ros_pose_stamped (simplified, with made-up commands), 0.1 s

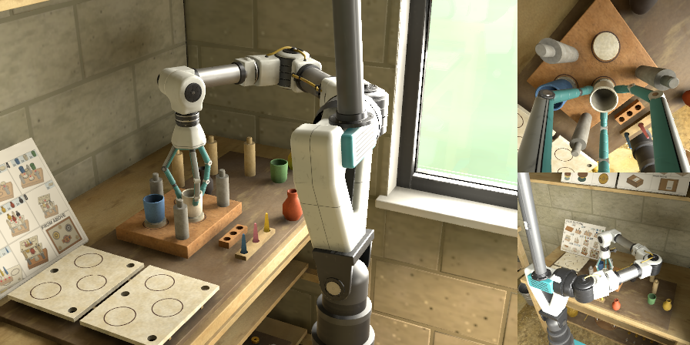R 471 -120 108, 0 0 -100, -95 -30 0, 45, tips 0 -29 199, 25 14 199, -25 15 199. Base. Camera -429 1189 887, 43 -80 -41, -88 -47 -2
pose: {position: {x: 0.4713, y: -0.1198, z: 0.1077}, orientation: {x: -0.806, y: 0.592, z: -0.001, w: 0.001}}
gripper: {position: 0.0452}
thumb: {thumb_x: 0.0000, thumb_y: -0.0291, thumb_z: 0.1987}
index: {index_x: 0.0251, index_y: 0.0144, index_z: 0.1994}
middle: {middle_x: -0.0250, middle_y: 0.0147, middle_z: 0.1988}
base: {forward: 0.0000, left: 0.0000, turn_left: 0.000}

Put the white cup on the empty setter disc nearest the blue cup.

pose: {position: {x: 0.4714, y: -0.1200, z: 0.1072}, orientation: {x: -0.806, y: 0.592, z: -0.001, w: 0.001}}
gripper: {position: 0.0500}
thumb: {thumb_x: 0.0000, thumb_y: -0.0322, thumb_z: 0.1987}
index: {index_x: 0.0278, index_y: 0.0160, index_z: 0.1995}
middle: {middle_x: -0.0271, middle_y: 0.0161, middle_z: 0.1989}
